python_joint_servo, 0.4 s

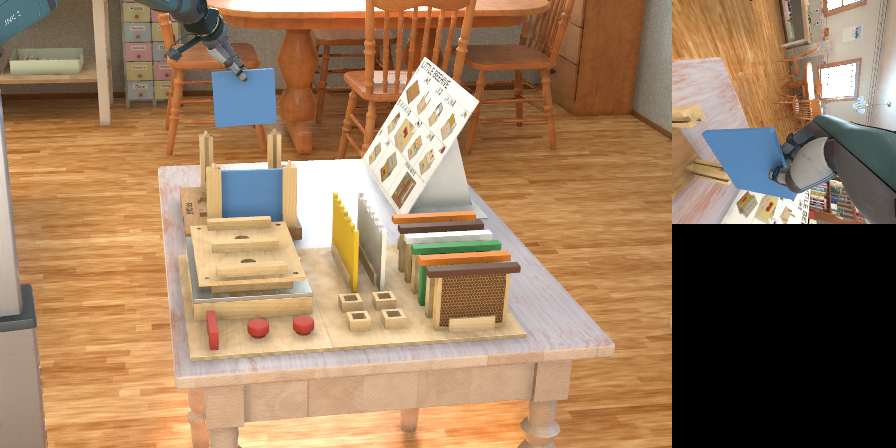R joints 47 62 51 15 -51, 610 -612 291, -7 -61 -79, 99 -15 3, 2, tips 16 37 124, 24 54 126, 7 55 125. Torso joints 716. Base. Camera -1485 -112 804, 88 -30 -37, -32 -95 2
arm.servo_j([0.820, 1.082, 0.890, 0.258, -0.886])
arm.gripper.move(0.002)
arm.move_thumb(0.016, 0.037, 0.124)
arm.move_index(0.024, 0.054, 0.126)
arm.move_middle(0.007, 0.055, 0.125)
torso.move(0.716)
base.move(0.000, 0.000, 0.000)

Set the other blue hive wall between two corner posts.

arm.servo_j([0.811, 1.105, 0.898, 0.222, -0.882])
arm.gripper.move(0.000)
arm.move_thumb(0.019, 0.057, 0.116)
arm.move_index(0.022, 0.044, 0.121)
arm.move_middle(0.005, 0.046, 0.121)
